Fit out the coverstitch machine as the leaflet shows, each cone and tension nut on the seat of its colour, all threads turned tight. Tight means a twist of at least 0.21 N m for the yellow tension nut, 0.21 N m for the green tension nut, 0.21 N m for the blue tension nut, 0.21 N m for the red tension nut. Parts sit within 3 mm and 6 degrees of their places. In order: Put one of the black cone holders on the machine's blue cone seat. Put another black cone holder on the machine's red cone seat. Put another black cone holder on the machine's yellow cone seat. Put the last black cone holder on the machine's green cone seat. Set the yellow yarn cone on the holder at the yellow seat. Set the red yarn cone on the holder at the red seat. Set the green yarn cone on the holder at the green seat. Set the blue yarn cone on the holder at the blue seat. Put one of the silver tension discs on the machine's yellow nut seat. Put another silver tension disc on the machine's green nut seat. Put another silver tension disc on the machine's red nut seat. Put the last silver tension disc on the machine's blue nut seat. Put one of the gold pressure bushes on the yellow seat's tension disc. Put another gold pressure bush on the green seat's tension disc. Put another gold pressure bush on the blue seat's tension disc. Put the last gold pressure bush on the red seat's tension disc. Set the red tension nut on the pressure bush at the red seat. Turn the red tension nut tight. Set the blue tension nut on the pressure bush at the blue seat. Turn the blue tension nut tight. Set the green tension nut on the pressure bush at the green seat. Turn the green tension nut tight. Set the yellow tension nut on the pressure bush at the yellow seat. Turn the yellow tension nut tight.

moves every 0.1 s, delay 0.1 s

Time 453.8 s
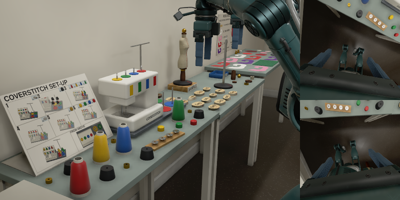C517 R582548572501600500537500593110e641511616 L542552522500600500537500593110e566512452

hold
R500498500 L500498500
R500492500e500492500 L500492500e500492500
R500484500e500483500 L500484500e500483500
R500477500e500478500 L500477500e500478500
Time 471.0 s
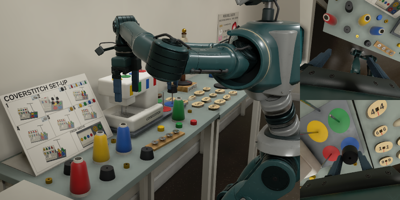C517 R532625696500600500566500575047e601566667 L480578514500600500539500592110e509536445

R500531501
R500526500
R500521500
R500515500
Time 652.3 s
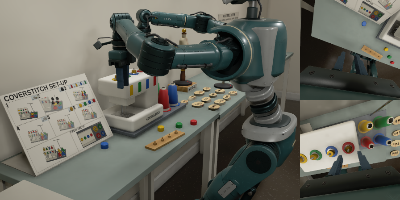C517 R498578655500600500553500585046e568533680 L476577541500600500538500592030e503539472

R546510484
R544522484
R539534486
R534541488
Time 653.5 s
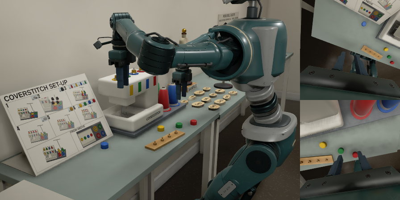C517 R542623639500600500553500585046e590554695 L476577541500600500538500592030e503538472

R528540490
R526536491
R519526493500500501500
R511516496
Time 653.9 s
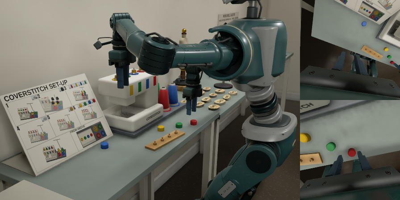C517 R553638635500600500553500585046e594562695 L476577541500600500538500592030e503538472

R505507498
hold
hold
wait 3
R499500501
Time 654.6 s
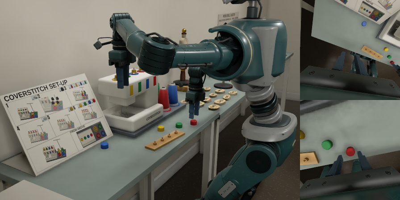C517 R554640634500600500553500585046e594563694 L476577541500600500538500592030e503538472

hold
hold
hold
R501504500500500500495
R501509500
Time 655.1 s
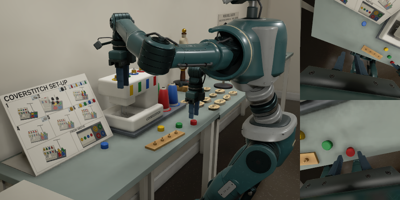C517 R554640634500600500553500585041e594564694 L476577541500600500538500592030e503538472

R501515501
R500518500
R501516500
R500511500
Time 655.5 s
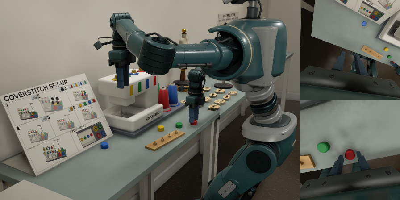C517 R554647635500600500553500585041e594567694 L476577541500600500538500592030e503538472

R500505500
hold
R500500500
R500500500500500500460
hold
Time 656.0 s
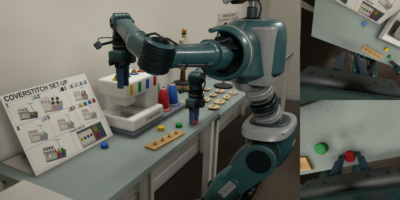C517 R554648635500600500553500585041e594568693 L476577541500600500538500592030e503538472

hold
hold
hold
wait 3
R500494500
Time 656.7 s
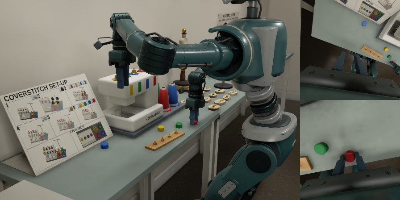C517 R554648635500600500553500585031e594568693 L476577541500600500538500592030e503538472

R499486500
R494476502
R489468504
R480461507
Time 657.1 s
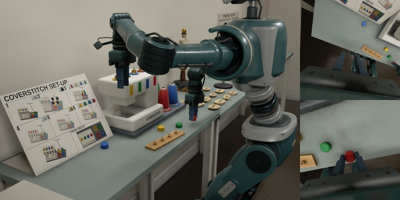C517 R553641635499600500553500585031e594565694 L476577541500600500538500592030e503538472

R475457509
R472455510
R472454510
R472454510
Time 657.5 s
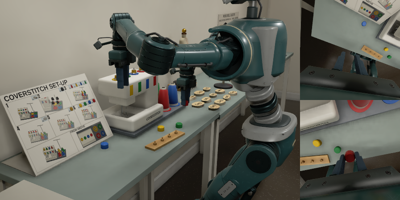C517 R542623639500600500553500585031e592555695 L476577541500600500538500592030e503538472

R472455510
R472455510
R471454510e488474494
R472455510
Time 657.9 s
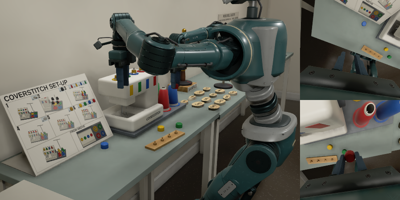C517 R530604643500600500553500585031e587546694 L476577541500600500538500592030e503538472

R472455509
R472455509
R471455510
R468460512
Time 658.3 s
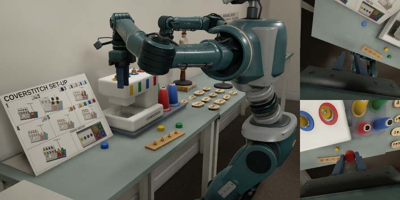C517 R517582648500600500553500585031e580534689 L476577541500600500538500592030e503538472

R463466514
R457478515500500500500
R453490516
R461505514
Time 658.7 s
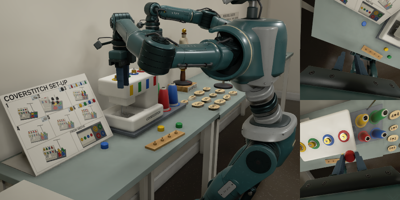C517 R499572654500600499553500585031e569530680 L476577541500600500538500592030e503538472

R471514511
R485518506
R495516502
R500510500
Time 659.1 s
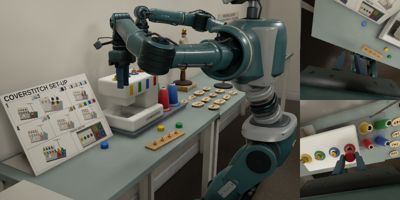C517 R492578657500600500553500585031e564533676 L476577541500600500538500592030e503538472

hold
hold
hold
R500503499
R500505499
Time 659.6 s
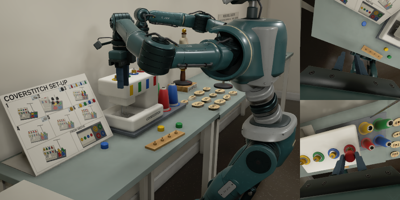C517 R492579657500600500553500585031e564533676 L476577541500600500538500592030e503538472

R500506499
R500505500
R499505501
R499506501
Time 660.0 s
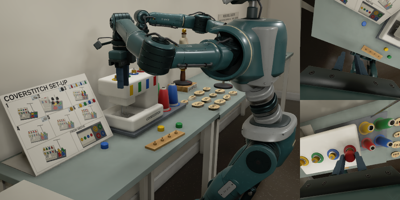C517 R492581657500600500553500585031e564535676 L476577541500600500538500592030e503538472

R499506500
R500507500
R500505500
R500504500
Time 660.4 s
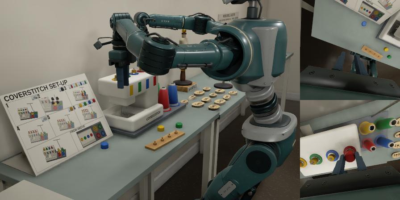C517 R492583657500600500553500585031e564536676 L476577541500600500538500592030e503538472

hold
hold
R500504500500522500500
R500504500500544500500
R500504500499555500500
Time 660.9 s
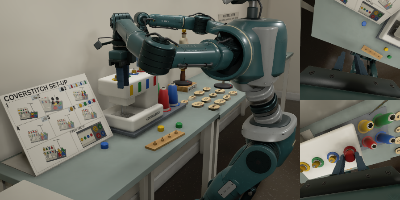C517 R491583657500600500576500565031e564536676 L476577541500600500538500592030e503538472

R500504500499555500500e500497500
R500504500499555500500
R500504500499556500500
R500504501499555501500
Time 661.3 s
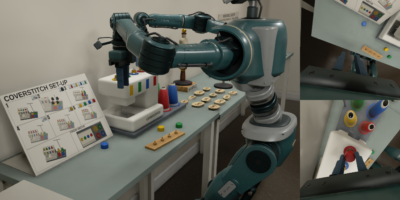C517 R491583657500600500600500501031e564534676 L476577541500600500538500592030e503538472

R500504501499555501500
R500504501499556501500
R500504501500556500500
R500504501500556500500
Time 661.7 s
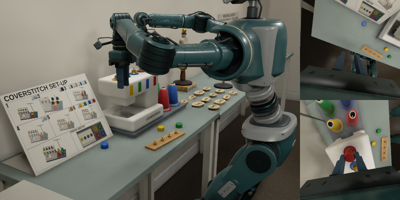C517 R491583657500600500564500423031e564534676 L476577541500600500538500592030e504538472

R500504501500556500500
R501504500499555500500
R501504500499555500500
R501504500499555500500e501495500
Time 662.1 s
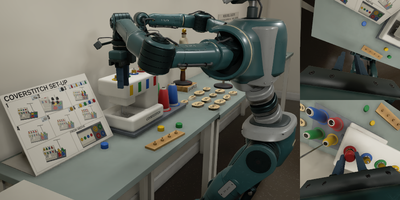C517 R491583657500600500490500400031e564533676 L476577541500600500538500592030e503538472

R501504500499555500500
R501504500499556500500
R501504500499555500500
R500504500499555500500
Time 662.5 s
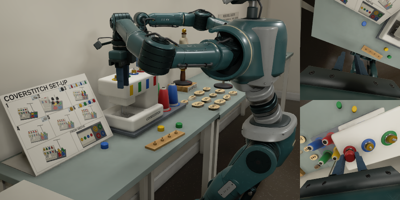C517 R491583657500600501429500430031e564531675 L476577541500600500538500592030e503538472

R500504500499555500500
R500504499499556501500
R500504499499555501500
R500504499499555501500
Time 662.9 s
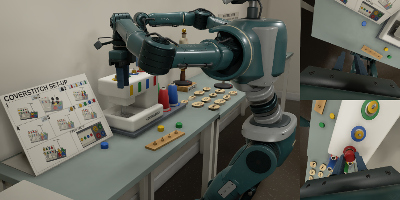C517 R491583657500600501401500511031e564529675 L476577541500600500538500592030e503538472

R500504499499555501500
R500504499499555501500
R500504499499552501500
R500504499499533501500
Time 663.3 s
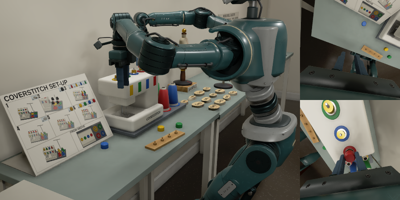C517 R492583657500600500437500578031e565528675 L476577541500600500538500592030e503538472

hold
R500504500500503500500
R500504500500501500500
hold
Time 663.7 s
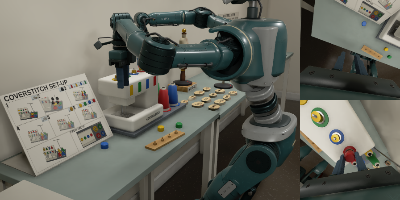C517 R492583657500600500446500584031e565528675 L476577541500600500538500592030e503538472

R500504500500500500510
R500504500500500500509
hold
hold
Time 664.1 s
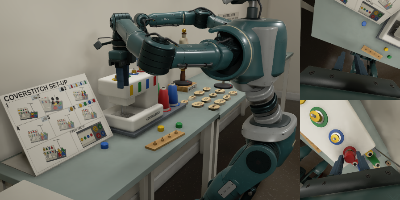C517 R491585657500600500446500584040e565528675 L476577541500600500538500592030e503538472

R500499499500496500500
R499499499500477500500
R499500500500456500500
R500500500500446500500
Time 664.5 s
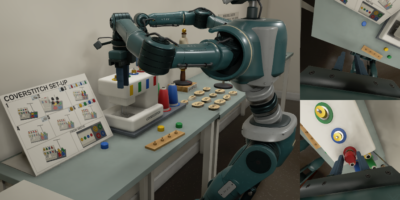C517 R491584657500600500423500563040e565529675 L476577541500600500538500592030e503538472

R500500501501444500500
R500500500501443500500
R500500500501442500500
R500499500500443500500
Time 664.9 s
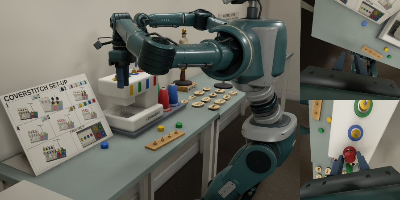C517 R491584657500600500401500486040e565531675 L476577541500600500538500592030e503538472

R500499500500444500500
R500500500501444500500e500499500
R500500500501444500500
R500500500501443500500
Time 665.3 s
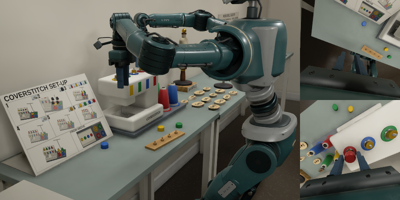C517 R491584657500600500435500424040e565531676 L476577541500600500538500592030e503538472

R500500500500444500500
R500500500500444499500
R500500500501443499500
R500500500501443500500
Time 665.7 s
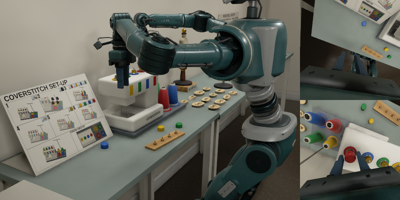C517 R491584657500600500521500402040e564533676 L476577541500600500538500592030e503538472

R500499500500444500500
R500499500500443500500
R500500500500443500500
R500500500501443500500
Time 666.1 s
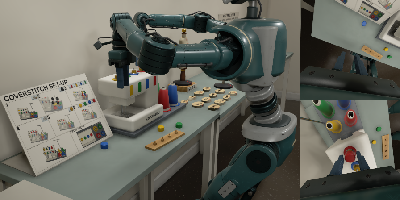C517 R491584657500600500586500449040e564534676 L476577541500600500538500592030e503538472

R500500500501444500500
R500500500500444500500
R500500500500443499500
R500499500501443499500
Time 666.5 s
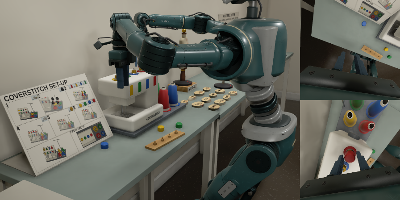C517 R491584657500600500598500518040e564535676 L476577541500600500538500592030e503538472

R500499500501443500500
R500500500500443500500
R500500500500443500500
R500500500500444500500
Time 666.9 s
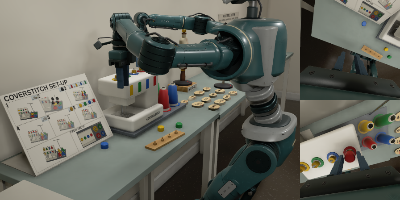C517 R491583657500600500543500590040e564536676 L476577541500600500538500592030e503538472

R500500500501448500500
R500500500501467500500
R500500500500486500500
hold
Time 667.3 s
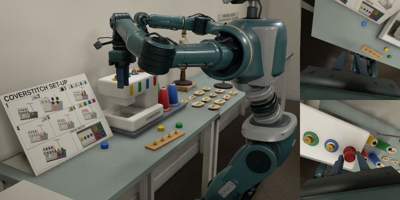C517 R491583657500600500494500600040e564537676 L476577541500600500538500592030e503538472

R500500500500500500460
hold
hold
hold
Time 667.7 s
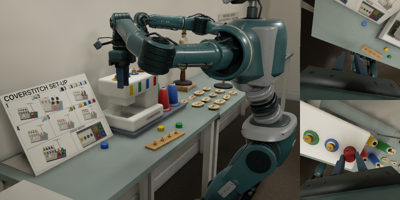C517 R491583657500600500494500600031e564537676 L476577541500600500538500592030e503538472

R500500500500504500500
R500500500500524500500
R500500500500544500500
R500500500500555500500
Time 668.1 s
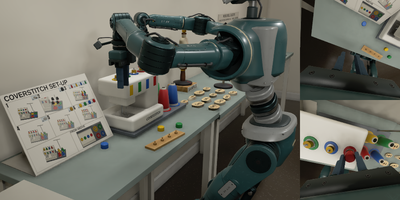C517 R491583657500600500526500597031e564536676 L476577541500600500538500592030e503538472

R500500500499557500500e499494499
R500500500499557500500
R500500500499557500500
R500500500499557501500
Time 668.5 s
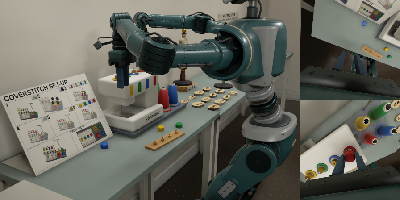C517 R491584657500600500589500547031e564535676 L476577541500600500538500592030e503538472

R500500500499557501500
R500500500499558501500
R500500500499558501500
R500500500500557501500
